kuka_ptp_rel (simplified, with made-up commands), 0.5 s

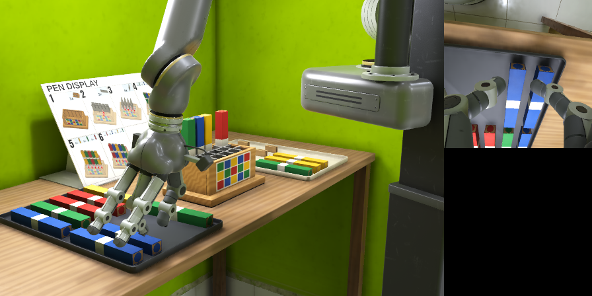R joints -59 44 20 119 -66 24 8, 198 470 69, 11 10 -99, -43 90 5, 35, tips 0 -30 176, 30 125 157, 0 28 178, -30 123 159. Torso joints 836. Base. Camera -644 863 433, 82 -53 -24, -54 -84 0

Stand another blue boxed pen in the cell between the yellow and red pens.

PTP_REL {A1 -2.55, A2 1.34, A3 -4.45, A4 1.29, A5 -3.18, A6 -4.76, A7 5.71}
GRIP(31.6)
SET_thumb({thumb_x 0.0, thumb_y 0.3, thumb_z -0.3})
SET_index({index_x 0.0, index_y 1.5, index_z -1.6})
SET_middle({middle_x 0.0, middle_y -1.7, middle_z 0.6})
SET_ring({ring_x 0.0, ring_y 0.9, ring_z -0.3})
